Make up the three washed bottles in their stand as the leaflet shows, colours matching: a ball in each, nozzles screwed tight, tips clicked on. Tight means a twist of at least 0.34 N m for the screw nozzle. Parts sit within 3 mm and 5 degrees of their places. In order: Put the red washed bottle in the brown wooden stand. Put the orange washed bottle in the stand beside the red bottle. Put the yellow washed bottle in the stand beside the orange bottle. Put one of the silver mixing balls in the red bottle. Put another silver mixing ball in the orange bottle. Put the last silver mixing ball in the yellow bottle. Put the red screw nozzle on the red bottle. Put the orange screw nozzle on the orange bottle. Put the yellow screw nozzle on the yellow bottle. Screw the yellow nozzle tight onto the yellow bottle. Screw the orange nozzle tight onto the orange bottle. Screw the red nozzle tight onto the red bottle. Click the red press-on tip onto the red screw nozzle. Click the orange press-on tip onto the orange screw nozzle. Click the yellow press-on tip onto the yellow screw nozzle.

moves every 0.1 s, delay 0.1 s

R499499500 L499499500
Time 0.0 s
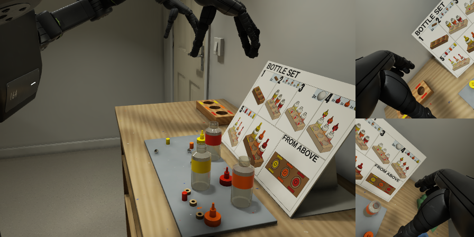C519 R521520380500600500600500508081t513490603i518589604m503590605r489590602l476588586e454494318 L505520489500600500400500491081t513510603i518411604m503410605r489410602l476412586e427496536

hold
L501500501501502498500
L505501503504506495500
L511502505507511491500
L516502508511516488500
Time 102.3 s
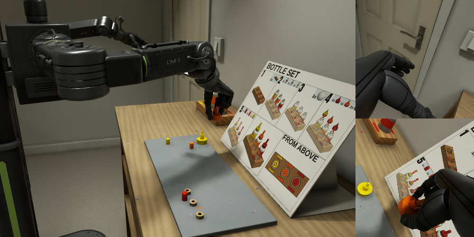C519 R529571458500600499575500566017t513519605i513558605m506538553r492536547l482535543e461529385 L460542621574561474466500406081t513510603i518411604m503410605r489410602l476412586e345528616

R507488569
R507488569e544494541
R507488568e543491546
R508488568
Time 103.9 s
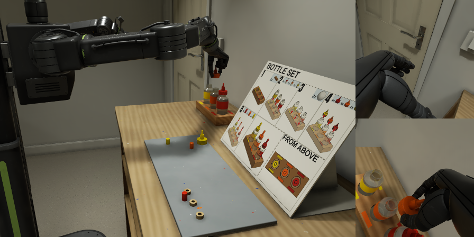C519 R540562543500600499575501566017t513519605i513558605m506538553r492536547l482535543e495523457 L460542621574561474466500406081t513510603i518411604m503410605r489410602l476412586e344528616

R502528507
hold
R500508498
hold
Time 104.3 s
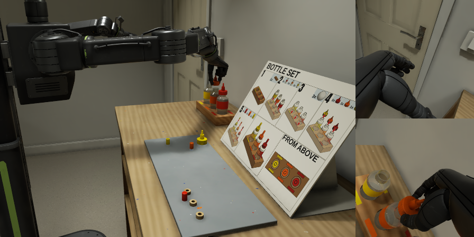C519 R540569545501600500575500566017t513519605i513558605m506538553r492536547l482535543e495525459 L460542621574561474466500406081t513510603i518411604m503410605r489410602l476412586e344528616

hold
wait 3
R500499498t500514497
R500499497
hold
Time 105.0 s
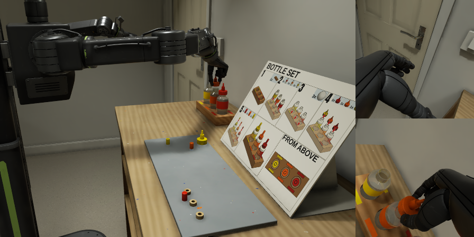C519 R540570545501600500575500566017t513519605i513558605m506538553r492536547l482535543e495525459 L460542621574561473466500406081t513510603i518411604m503410605r489410602l476412586e344528616

hold
R499499498
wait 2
R500501498501500500500
R501503498
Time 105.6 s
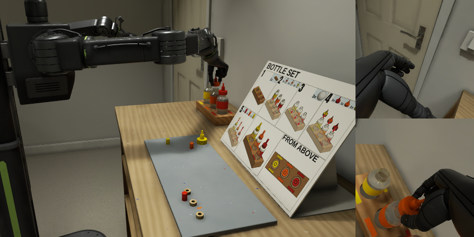C519 R540570544501600500575500566017t513519605i513558605m506538553r492536547l482535543e495526458 L460542621574561473466500406081t513510603i518411604m503410605r489410602l476412586e344528616

R501506498
R501507498501500500500
R500509498
R499510499
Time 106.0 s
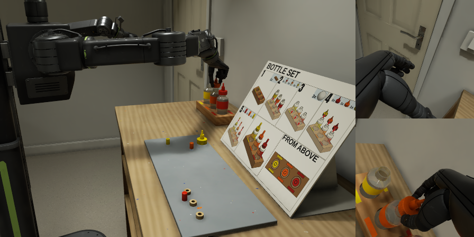C519 R541572544501600501575499566017t513519605i513558605m506538553r492536547l482535543e495527458 L460542621574561473466500406081t513510603i518411604m503410605r489410602l476412586e344528616

R499508499
R499505499
hold
hold
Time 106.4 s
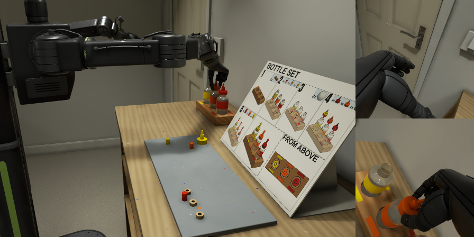C519 R541574544501600501575499566017t513519605i513558605m506538553r492536547l482535543e495528458 L460542621574561474466500406081t513510603i518411604m503410605r489410602l476412586e344528616

Rt501507499i501493499
Rt501500500i500499500
Rt500499500i500501500
R499500498500499500500t500498500i500502500
Rt500498500i500502500
R500497498t500497500i500502500
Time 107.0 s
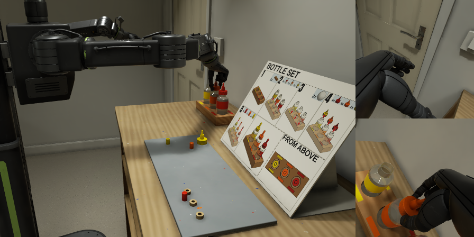C519 R541574544501600501575499567021t513516605i513561606m506538553r492536547l482535543e495528458 L460542621574561473466500406081t513510603i518411604m503410605r489410602l476412586e344528616

R500486499t500494500i500507500m500499503r500500502l500499503
R499472498t500495500m500500505r500499503l500499502
R497457493t500497500m500500505r500498506l501498505
R495450485500499500500m500500505l500499503e499476487
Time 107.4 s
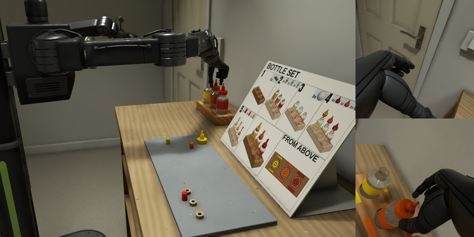C519 R541567544501600501575499567029t513511605i513567606m506538557r492535550l482534546e495525457 L460542621574561473466500406081t513510603i518411604m503410605r489410602l476412586e344528616

R492460470500494500500m500499504r500500503l500500503e500481471
R488480454500488500500m500499503r500500502l500500501
R485501443500485501500r500500502l501499502
R483514438500484501500m500500501
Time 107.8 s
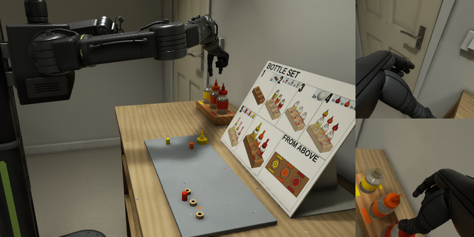C519 R537559529501600501566498575029t513511605i513568606m506537562r492534555l482533549e495521443 L460542621574561473466500406081t513510603i518411604m503410605r489410602l476412586e344528616

R483521437499484501500l500500501
R482524437499484501500
R482525437499485501500
R482525437500485501500
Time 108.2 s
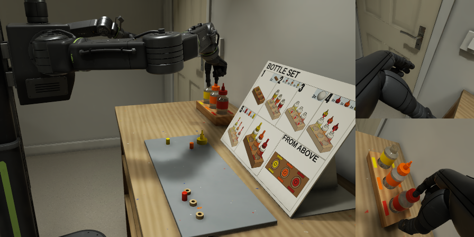C519 R532566512501600501553499584029t513511605i513568606m506537562r492534555l482533550e490527422 L460542621574561473466500406081t513510603i518411604m503410605r489410602l476412586e344528616

R482525437500485501500e474511445
R482525437500485501500e471509450
R482526437499485501500e469506453
R482525437499485500500
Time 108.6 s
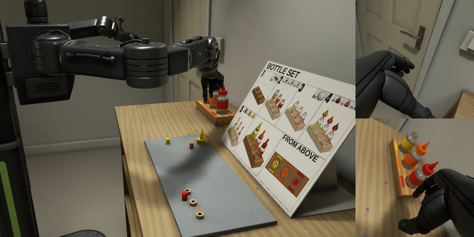C519 R527574491500600501539499592029t513511605i513568606m506537562r492534555l482533550e481530405 L460542621574561473466500406081t513510603i518411604m503410605r489410602l476412586e344528616

R483525439499485501500
R484524442500486501500
R487524455500488501500
R491523469
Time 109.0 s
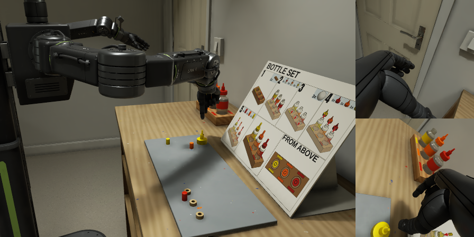C519 R521583471500600501522499598029t513511605i513568606m506537562r492534555l482533550e470532393 L460542621574561474466500406081t513510603i518411604m503410605r489410602l476412586e345528616

R495516483499496500500
R497509492
hold
hold
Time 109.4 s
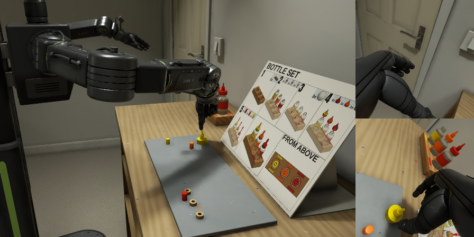C519 R521586468500600500520500598029t513511605i513568606m506537562r492534555l482533550e468532391 L460542621574561474466500406081t513510603i518411604m503410605r489410602l476412586e345528616

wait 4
R499499501
hold
R499500501
hold
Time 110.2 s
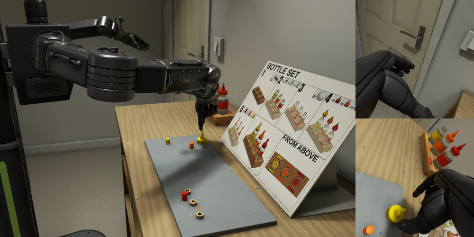C519 R520586469500600500520500598029t513511605i513568606m506537562r492534555l482533550e468532391 L460542621574561474466500406081t513510603i518411604m503410605r489410602l476412586e345528616

R499500500
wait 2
R500508500
R500517500
R500525500
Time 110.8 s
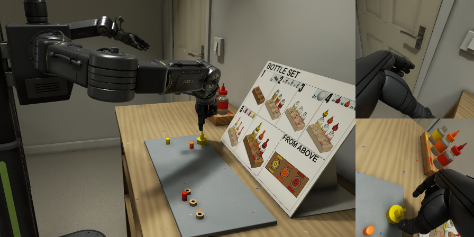C519 R520588469500600500520500598029t513511605i513568606m506537562r492534555l482533550e469533392 L460542621574561474466500406081t513510603i518411604m503410605r489410602l476412586e345528616

R500529500
R499528499500499500500
R499523499
R499514500
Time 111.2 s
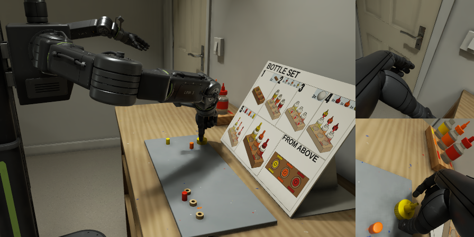C519 R521597469500600500519500598029t513511605i513568606m506537562r492534555l482533550e470535393 L460542621574561474466500406081t513510603i518411604m503410605r489410602l476412586e345528616

R499507500
hold
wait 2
Rt500503500i500498500
Rt500505500i500495500
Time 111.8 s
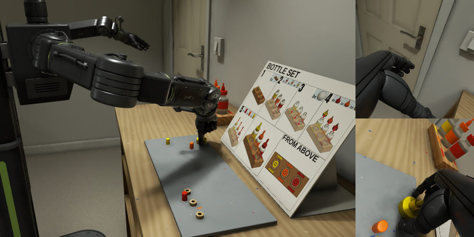C519 R521599469500600500519500598028t513511605i513568606m506537562r492534555l482533550e470536393 L460542621574561474466500406081t513510603i518411604m503410605r489410602l476412586e345528616

Rt500505500
Rt500505500i500494500
Rt500504500i500494500
Rt500504500i500494500
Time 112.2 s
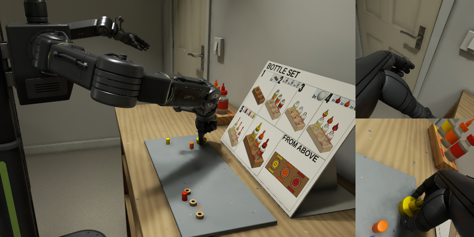C519 R521599469500600500519500598019t513517605i513560606m506537562r492534555l482533550e470536393 L460542621574561474466500406081t513510603i518411604m503410605r489410602l476412586e345528616

Rt500500499i500498500
Rt500506499i500494499
Rt500511498i501489497m500500498r500500498l501500498
Rt501515497i502486496m500500497
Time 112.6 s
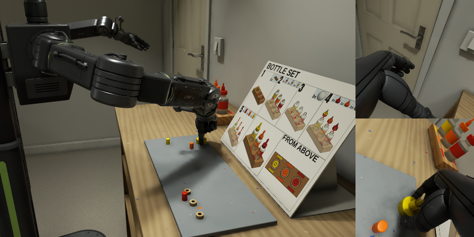C519 R521599469500600500519500598017t513518604i512559606m506537562r492534555l482533549e470536393 L460542621574561474466500406081t513510603i518411604m503410605r489410602l476412586e345528616

R499497500r500500497
R499485501t502515497i502486497m500500497l500500498
R500471506t501515497r500500498
R503463522500501500500m500500497r500500498l500500498
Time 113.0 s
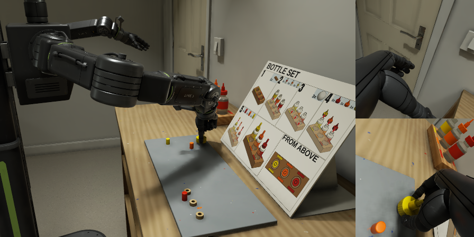C519 R521594470500600500519500598017t513518605i513558606m506537557r492534551l482533546e470535393 L460542621574561474466500406081t513510603i518411604m503410605r489410602l476412586e345528616

R506462540500502500500
R508465555500503500500i501486496m500500497r500500498l500501498e530493531
R509467563500503500500
R509469565500503500500m500500498r499500498l500501498
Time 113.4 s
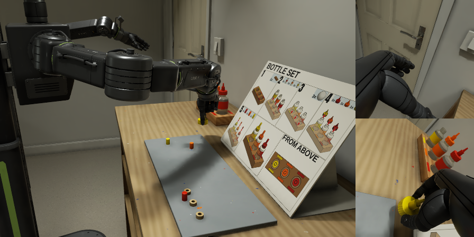C519 R523584485499600500522500598017t512518605i512558606m506537555r492534549l482534545e478533401 L460542621574561474466500406081t513510603i518411604m503410605r489410602l476412586e345528616

R509469566
R509469565501502499500
R509469566501503499500m500501499r500501499l500501499
R509469566
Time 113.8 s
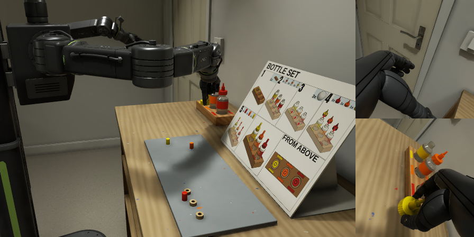C519 R527573510499600500525500597017t512518605i512558606m506537553r491534548l482535543e489530418 L460542621574561474466500406081t513510603i518411604m503410605r489410602l476412586e345528616

R509470566500503499500e520484562
R509470565500503499500
R509470565501503499500
R509470565501503500500r500501499
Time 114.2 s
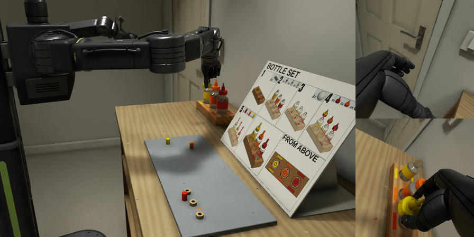C519 R530564529499600499527501596017t512518605i512558606m506538553r492535547l482535543e494525439 L460542621574561474467500406081t513510603i518411604m503410605r489410602l476412586e344528616

R510471566501503500500
R510475567501503499500
R510484566501503499500
R508507556
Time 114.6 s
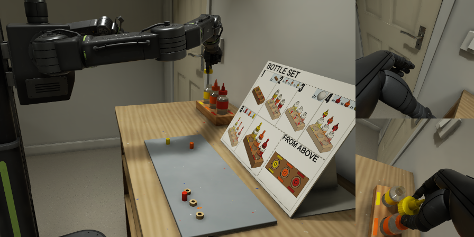C519 R534555554498600500531501595017t512518605i512558606m506538553r492535547l482535543e493521464 L460542621574561474467500406081t513510603i518411604m503410605r489410602l476412586e344528616

R506529543
R503541525e491519533
R502540511500501498500
R501528502
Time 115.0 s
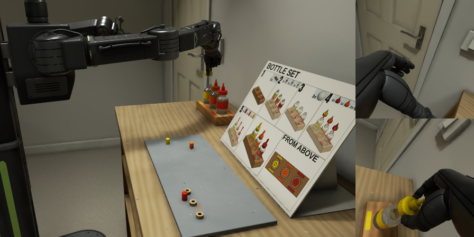C519 R535566563499600500531501595017t512518605i512558606m506538553r492535547l482535543e490526478 L460542621574561474466500406081t513510603i518411604m503410605r489410602l476412586e344528616

hold
hold
hold
R499500498501500500500
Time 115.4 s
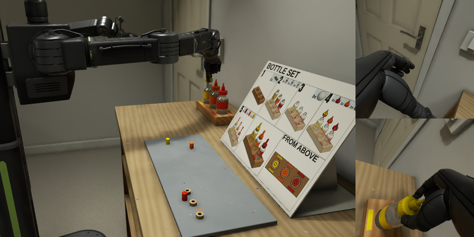C519 R535570563500600500532500595017t512518605i512558606m506538553r492535547l482535543e490528478 L460542621574561474466500406081t513510603i518411604m503410605r489410602l476412586e344528616

hold
hold
hold
R500500498
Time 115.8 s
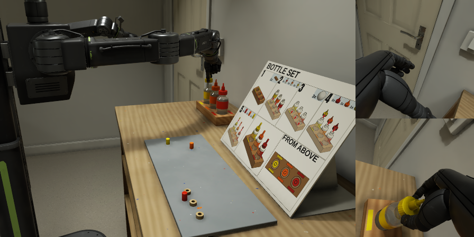C519 R535570563500600500532500595017t512518605i512558606m506538553r492535547l482535543e490528477 L460542621574561473466500406081t513510603i518411604m503410605r489410602l476412586e344528616

R501502497
R501503497501500500500
R501504498
R500504498
R499505498
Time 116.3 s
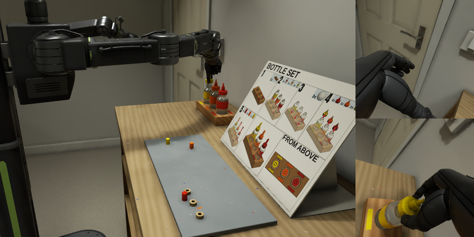C519 R536571563500600501532499595017t512518605i512558606m506538553r492535547l482535543e490529477 L460542621574561474466500406081t513510603i518411604m503410605r489410602l476412586e344528616

R499507498
R499509498
R499508499
hold
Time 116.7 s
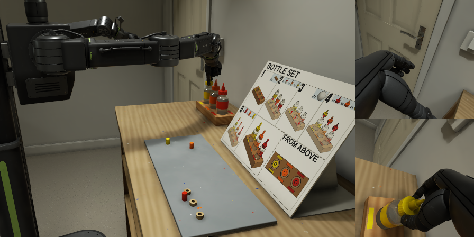C519 R536574563500600501532499595017t512518605i512558606m506538553r492535547l482535543e490530477 L460542621574561473466500406081t513510603i518411604m503410605r489410602l476412586e344528616

hold
hold
hold
hold
Lr500501500
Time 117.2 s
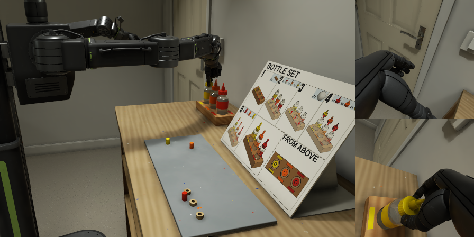C519 R536574563500600501532499595017t512518605i512558605m506538553r492535547l482535543e490531477 L460542621574561473466500406081t513510603i518411604m503410605r489410602l476412586e344528616

Li501500500m501500500r500517501l501507503
Li502500500r501544489l503531505
Lm502500500r502553464l506551488
Rt500514497i503486496r500501500 Lr502535455l505545464
Lr501511467l504521461
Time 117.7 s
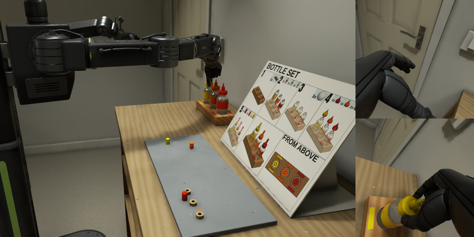C519 R536574563500600501532499595017t512518605i512558605m506538553r492536547l482535543e490531477 L460542621574561474466500406081t513510603i520411604m505410605r491466570l482464574e344528616

Ll501503477
Lr500500496l500499493
L501500497t500498501i500505501m500503500l500500498
L509503488500498500500t500492501i500511501m500508500
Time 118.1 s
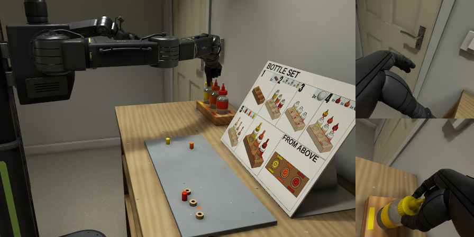C519 R536574563500600501532499595017t512518605i513558605m506538553r492536547l482535543e490531477 L460542621574561474466500406081t513510603i520412605m505411605r492466556l482467551e344528616

L519508476500496500500t500489501i500514501m500512500l500500499
L530513463500493499500t500488500i500506500m500512500
L538517453500492499500t500495500i500504500m500505500
L543519448500491498500t500498500i500499500
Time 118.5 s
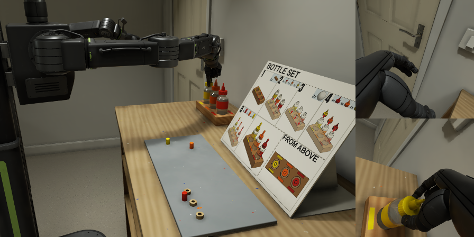C519 R536574563500600501532499595017t512518604i514558605m506538553r492536547l482535543e490531477 L466545614576561477471500404061t513498604i520424606m505424605r492467556l482467550e356526619

L545520445500490498500t500491500i500506500m500505500r500500499l500500499
Rt502514497i501486496 L546520444500490498500t500497500i500501500m500502500r500499500l501500500e590493497
L546520444500490498500t500492500i500503500m500504500e591487489
L546520443499490499500t500502500i500499500m500499500e595467474
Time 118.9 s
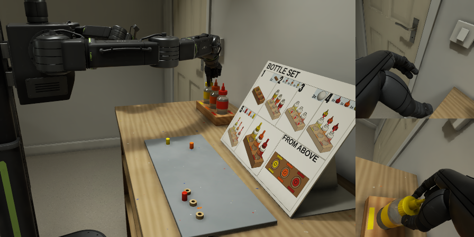C519 R536574563500600501532499595017t512518604i513558605m506538553r492536547l482535543e490531477 L482552596579560486482500402053t513493604i520427606m505427605r492466555l482467550e384523620

L545520444500490499500e595448458
L545519445501490499500m500499500e593439440
L544519447501490498500e586447428
L544519450501490498500e576466424
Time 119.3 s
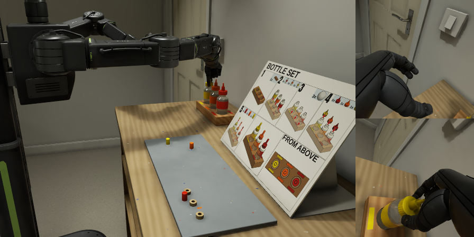C519 R536574563500600501532499595017t512518604i513558605m506538553r492536547l482535543e490531477 L497559578581559494493500400055t513494605i520427606m505426605r492466556l483467550e415506603

L543521453500490499500t500501500e565485425
L539522462500492500500e551496434
L534523473e537506449
L529524484500498500500e527515465
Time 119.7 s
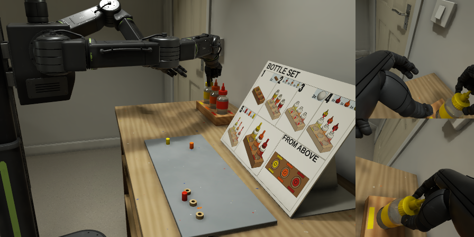C519 R536574563500600501532499595017t512518605i513558605m506538553r492536547l482535543e490531477 L512566565582558503503500400056t513495605i520427606m505426605r492466556l483467550e434503581

L527525492
L525525497
Rt503514497 L522523499e511529494
L514517499
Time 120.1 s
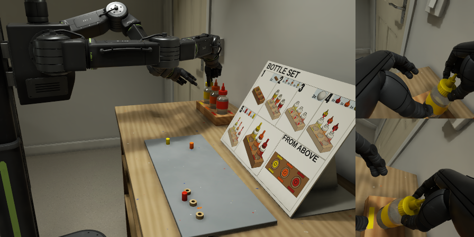C519 R536574563500600501532499595017t512518605i513558605m506538553r492536547l482535543e490531477 L521574562582557504505501400056t513495605i520427606m505426605r492466556l483467550e440510574

hold
hold
hold
hold
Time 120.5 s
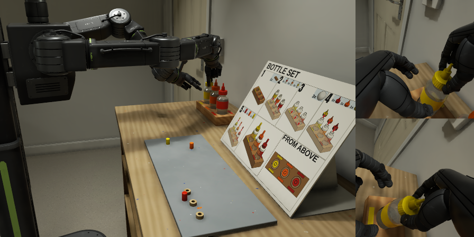C519 R536574563500600501532499595017t513518605i513558605m506538553r492536547l482535543e490531477 L524578562582558504505500400056t513495605i520427606m505426605r492466556l483467550e440513574

hold
hold
L499500501
L499500502
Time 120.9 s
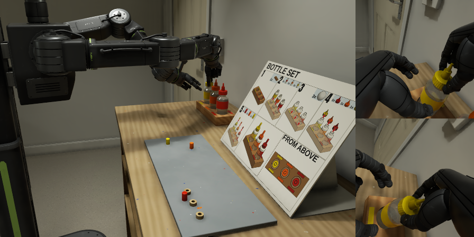C519 R536574563500600501532499595017t513518605i513558605m506538553r492536547l482535543e490531477 L524578562582558504504500400056t513495605i520427606m505426605r492466556l483467550e440513574

hold
hold
hold
hold
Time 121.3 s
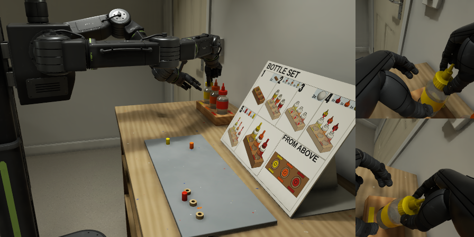C519 R536574563500600501532499595017t513518605i513558605m506538553r492536547l482535543e490531477 L524578562582558504504500400056t513495605i520427606m505426605r492466556l483467550e440513575

hold
hold
hold
Rt501515497
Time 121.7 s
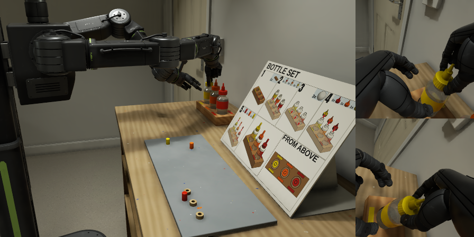C519 R536574563500600501532499595017t513518605i513558605m506538553r492536547l482535543e490531477 L524578562582558504504500400056t513495605i520427606m505426605r492466556l483467550e440513575

hold
L500500500
L506503500
L514508500499500499500
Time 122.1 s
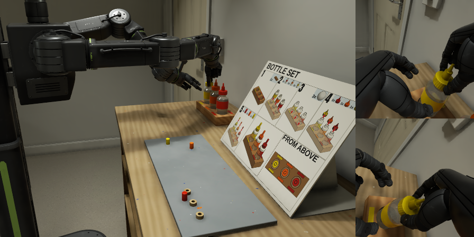C519 R536574563500600501532499595017t513518605i513558605m506538553r492536547l482535543e490531477 L524578562582558504504500400056t513495605i520427606m505426605r492466556l483467550e441514574

L519512500
L521514500e507525492
Rt500514497 L520514500e507528492
L518513501e505532496
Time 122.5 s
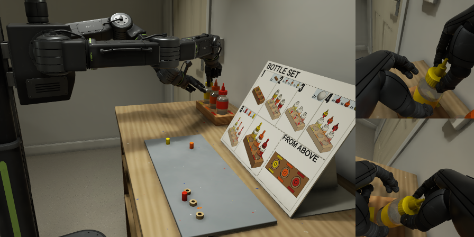C519 R536574563500600501532499595017t513518605i513558605m506538553r492536547l482535543e490531477 L531582562582557503504499400056t513495605i520427606m505426605r492466556l483467550e443521572

L512509501
L506505501
hold
hold
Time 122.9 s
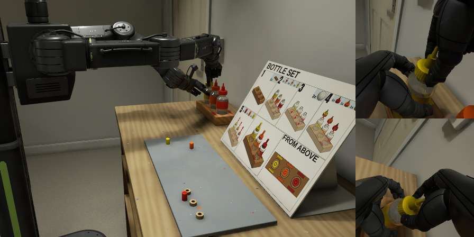C519 R536574563500600501532499595017t513518605i512558605m506538553r492536547l482535543e490531477 L535585563582557503505499400056t513495605i520427606m505426605r492466556l483467550e444526571

hold
Rt501519495i503482495 Lt500496500i500503500m500504500
Rt503531488i505471488m500500501r500500501l500500501 Lt500495500i500504500m500505500
Rt504539481i507463480 Lt500495500m500505500
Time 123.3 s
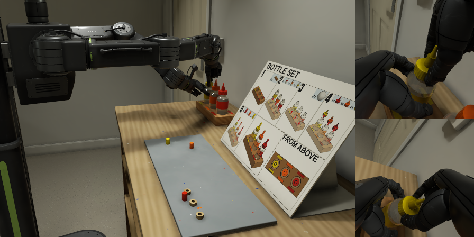C519 R536574563500600501532499595016t513520604i513558605m506538553r492536547l482535543e490531477 L535585563582557503504499400049t513491605i520430606m505430605r492466556l483467550e444526571

R498500499500501500500 Lt500495500i500504500m500505500
R498500499t504538481i507462479m500500499 Lt500496500i500504500m500505500
Rt505538482r500500499l500500499 Lt500496500i500505500m500501500
Lt499500500i500505500m500499500
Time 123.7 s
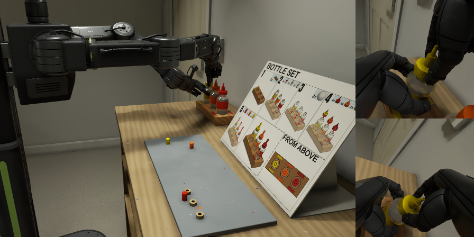C519 R536574563500600501533499594015t512521604i513558605m506538553r492536548l481535543e490531477 L535585563582557503504499400043t513488605i520433606m505432606r492466556l483467550e444526571

R498500499499503500500 Lt500493499i500504499m500505499
R498500499499515500500 L499500500t502477495i499511498m500513497r500500498l500500498
R498501500499531500500 L499501500t504463487i499519496m499519494
R497501500499548500500e498479504 Lt504461485i498520495m499520493r500500498l500500498
